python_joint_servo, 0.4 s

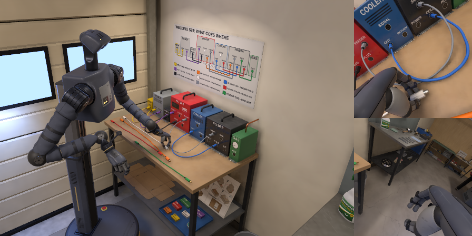R joints -33 30 -28 143 -30 -78 75, 289 -201 985, 16 10 -98, 86 -50 9, 23, tips 15 28 124, 24 66 126, 6 66 125, -10 41 66, -22 39 60. L joints -12 40 -28 104 -11 -67 97, 387 336 835, 10 -7 -99, -65 -76 -1, 10, tips 15 -33 124, 24 -58 126, 6 -60 124, -10 -40 60, -21 -39 55. Torso joints 884. Base. Camera 824 -1387 1938, -19 88 -44, 97 22 3
right.servo_j([-0.577, 0.527, -0.491, 2.496, -0.530, -1.355, 1.309])
right.gripper.move(0.023)
right.move_thumb(0.015, 0.028, 0.124)
right.move_index(0.024, 0.066, 0.126)
right.move_middle(0.006, 0.066, 0.125)
right.move_ring(-0.010, 0.041, 0.066)
right.move_little(-0.022, 0.039, 0.060)
left.servo_j([-0.204, 0.693, -0.489, 1.823, -0.198, -1.167, 1.699])
left.gripper.move(0.010)
left.move_thumb(0.015, -0.033, 0.124)
left.move_index(0.024, -0.058, 0.126)
left.move_middle(0.006, -0.060, 0.124)
left.move_ring(-0.010, -0.040, 0.060)
left.move_little(-0.021, -0.039, 0.055)
torso.move(0.884)
base.move(0.000, 0.000, 0.000)

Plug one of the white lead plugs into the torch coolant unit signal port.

right.move_index(0.024, 0.065, 0.126)
right.move_middle(0.007, 0.066, 0.125)
right.move_ring(-0.010, 0.041, 0.065)
right.move_little(-0.021, 0.039, 0.060)
left.servo_j([-0.209, 0.723, -0.449, 1.908, -0.138, -1.242, 1.674])
left.gripper.move(0.000)
left.move_thumb(0.017, -0.053, 0.117)
left.move_index(0.022, -0.047, 0.122)
left.move_middle(0.005, -0.051, 0.122)
left.move_ring(-0.009, -0.041, 0.057)
left.move_little(-0.021, -0.039, 0.053)
